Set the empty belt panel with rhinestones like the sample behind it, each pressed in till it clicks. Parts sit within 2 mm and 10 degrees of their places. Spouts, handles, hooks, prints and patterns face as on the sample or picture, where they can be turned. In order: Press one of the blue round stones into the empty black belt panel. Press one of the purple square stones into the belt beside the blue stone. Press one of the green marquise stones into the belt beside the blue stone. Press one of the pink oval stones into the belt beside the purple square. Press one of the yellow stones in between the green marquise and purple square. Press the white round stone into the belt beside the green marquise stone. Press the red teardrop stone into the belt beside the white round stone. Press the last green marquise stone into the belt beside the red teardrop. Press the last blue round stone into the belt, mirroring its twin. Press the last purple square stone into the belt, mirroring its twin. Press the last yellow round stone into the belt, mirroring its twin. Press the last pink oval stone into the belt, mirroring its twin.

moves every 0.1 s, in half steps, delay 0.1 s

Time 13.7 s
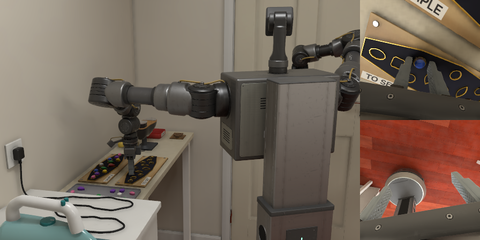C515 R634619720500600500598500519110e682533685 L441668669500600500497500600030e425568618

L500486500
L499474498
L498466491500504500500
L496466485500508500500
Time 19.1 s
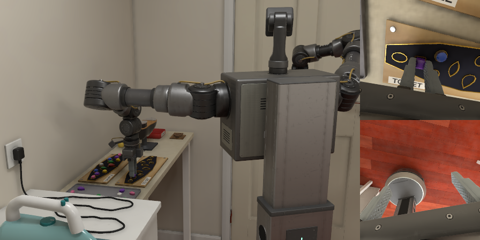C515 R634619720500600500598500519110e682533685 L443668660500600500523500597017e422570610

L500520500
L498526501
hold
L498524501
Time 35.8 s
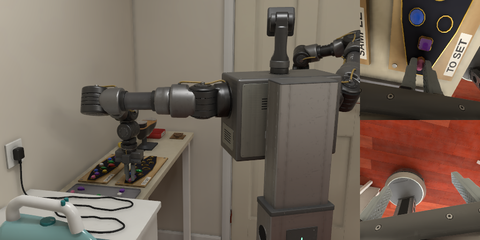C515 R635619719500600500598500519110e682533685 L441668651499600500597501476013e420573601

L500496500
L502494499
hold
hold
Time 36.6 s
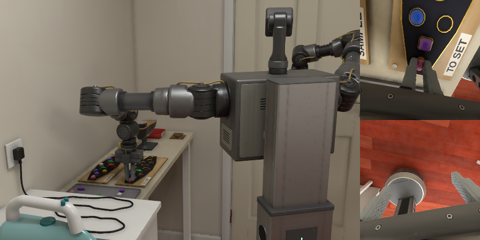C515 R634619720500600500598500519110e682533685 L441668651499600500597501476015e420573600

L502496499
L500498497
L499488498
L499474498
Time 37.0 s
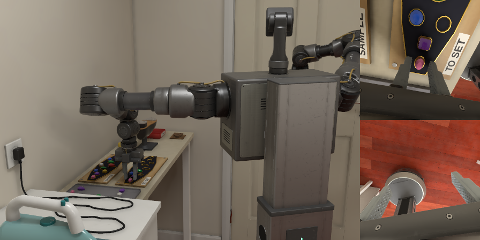C515 R634619720500600500598500519110e682533685 L441667651499600500597501476031e420573600

L496466495
L490468487500498500500
L477478477500496500500
L464492462499494498500
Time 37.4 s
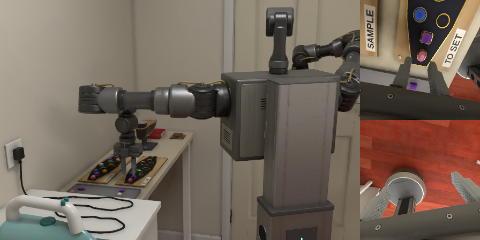C515 R635620720500600500598500519110e682533685 L439660648499600500597501477031e419571595

L448500449499494498500
L439502436500496500500
L432500431500496500500
L430500428500494500500
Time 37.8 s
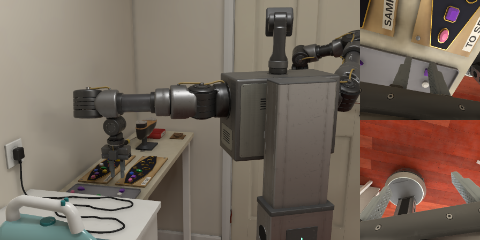C515 R634619720500600500598500519110e682533685 L427660636500600500598500481031e419572579

L428500426500494500500
L428500426501494502500
L428500426e513510435
L428500426498494501500
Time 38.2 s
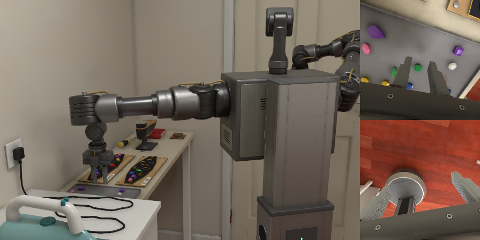C515 R634619720500600500598500519110e682533685 L411660620500600501599500484031e421573563

L433500433498494501500
L439502436500494500500e508492464
L448508449500496500500e506484475
L461516459498496501500e506486488
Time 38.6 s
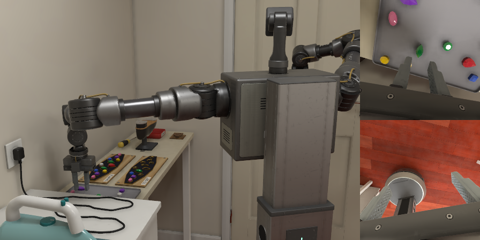C515 R634619720500600500598500519110e682533685 L399660608501600500599499488031e422574556

L474520472498496501500e500494497
L485520487501496502500
L494524495
L499528498
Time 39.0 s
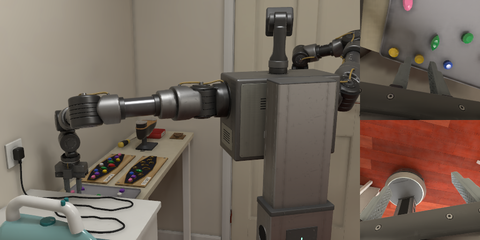C515 R634619720500600500598500519110e682533685 L394666602500600500600500491031e423572555

L500526500
L500520500
L500510500
L501502502500500500500
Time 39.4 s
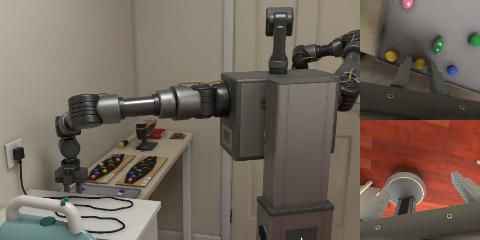C515 R634619720500600500598500519110e682533685 L394670602500600500600500491031e422572556

hold
hold
L500500500500500500469
hold
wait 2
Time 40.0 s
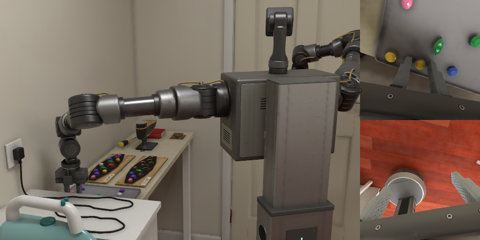C515 R634619720500600500598500519110e682533685 L394670603500600500600500491027e422572557

hold
hold
L500498500
L500486500
L503472500
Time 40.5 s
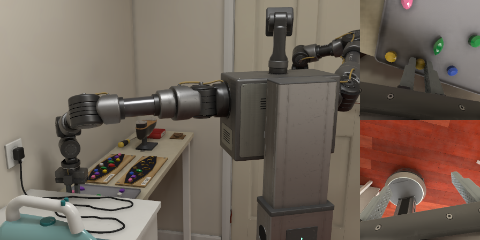C515 R634619720500600500598500519110e682533685 L394669602500600500600500491017e422572557

L506464505
L511460511500502500500
L523468527500504500500
L536478543500504500500
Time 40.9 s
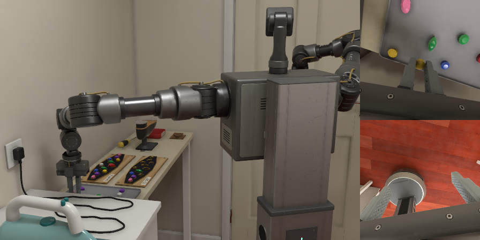C515 R634619720500600500598500519110e682533685 L397661605500600501599500490017e423571555

L551490559499504498500
L562498571499504498500
L571500579500504500500
L573500582500504500500
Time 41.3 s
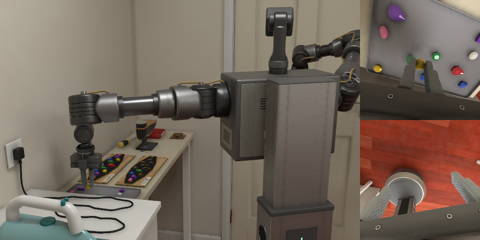C515 R634619720500600500598500519110e682533685 L407660618500600500599500487017e421571561

L573500582500504500500
L576500586500506500500
L574500584
L574500584500504500500
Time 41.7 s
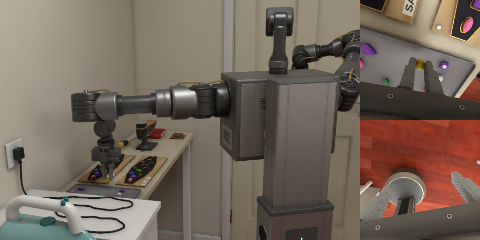C515 R634619720500600500598500519110e682533685 L425660638499600500599501484017e418573581

L574500584502504499500
L576500583500506497500e508496600
L572500578e514484600
L563498573500504500500e519474594
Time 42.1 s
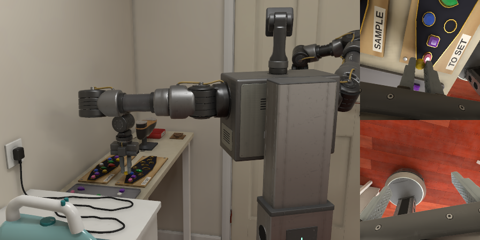C515 R634619720500600500598500519110e682533685 L439660653500600500598500480017e419574597

L552502558500504500500e520480578
L540504545500504500500e518488559
L528512529500504500500e512496541
L515516516e511498527
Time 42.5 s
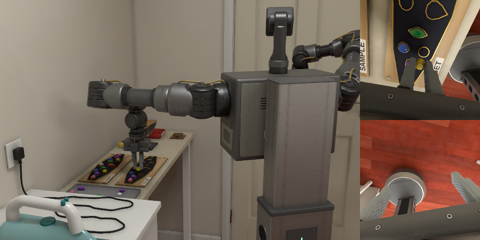C515 R635620720500600500598500519110e682533685 L450661665500600500597500478017e424570614

L506512508502502499500e506498511
hold
hold
hold
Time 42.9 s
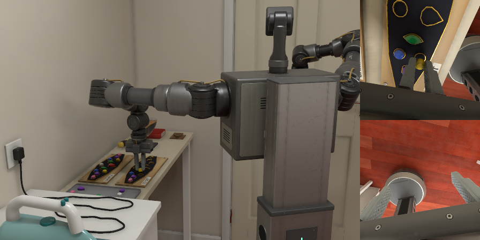C515 R634619720500600500598500519110e682532685 L451663667500600500597500477017e425570618

L501508502500498500500
L500518503500494500500
L498520501
L500516500
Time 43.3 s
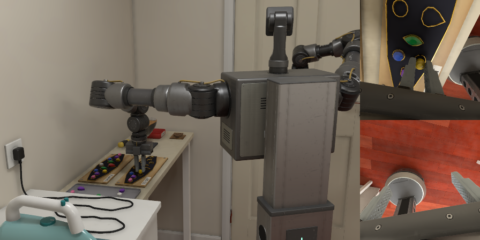C515 R634619720500600500598500519110e682533685 L451665667500600500598500479017e425571618

L500516500
L500518500
L500520500
L500526500
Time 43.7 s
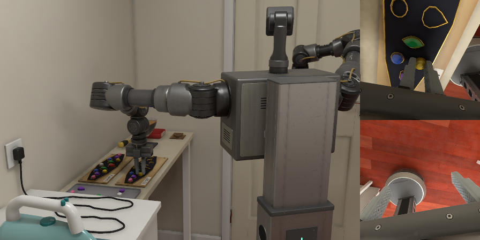C515 R635619719500600500598500519110e682532685 L451668667500600500598500479017e425572619

L500528500
L500524500
L500510500
L500496500
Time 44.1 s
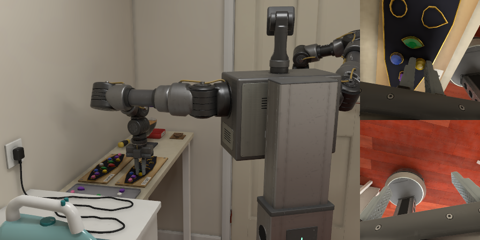C515 R635620719500600500598500519110e682533685 L451668667500600500598500479017e426573619

L500492500500500500500
hold
hold
hold
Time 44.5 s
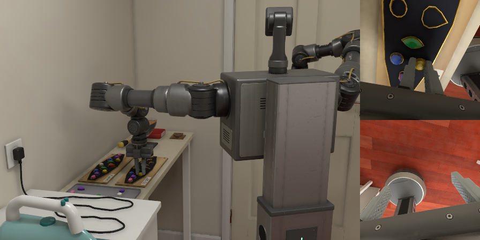C515 R634619720500600500598500519110e682533685 L451668667500600500598500479017e425573619

L500492500500500500514
hold
hold
hold
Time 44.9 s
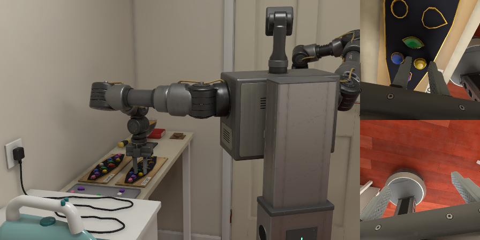C515 R634619720500600500598500519110e682532685 L451667667500600500598500479031e425572619

L500500500
L500488500
L499474498
L498466491
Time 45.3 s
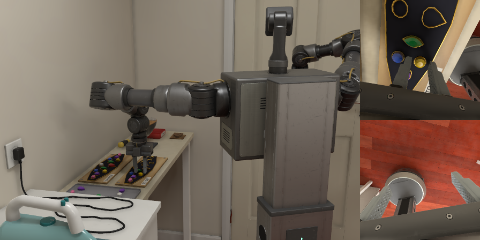C515 R634619720500600500598500519110e682533685 L451666667500600500598500479031e425572618

L495466481
L489478466
L481494446
L474500424500498500500
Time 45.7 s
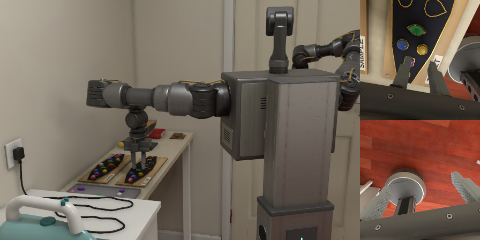C515 R634620720500600500598500519110e682533685 L448660660500600500598500479031e422569610

L469500408
L467500397
L464500394
L467500397
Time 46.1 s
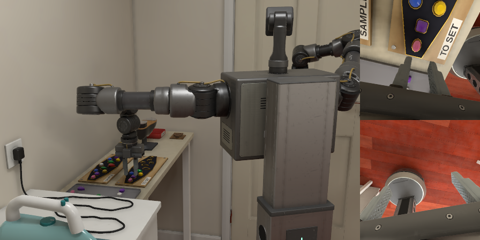C515 R634619720500600500598500519110e682533685 L442660641500600501598500480031e419571593

L468502406
L473508422498498501500
L481516439e510512434
L488520461e508510461
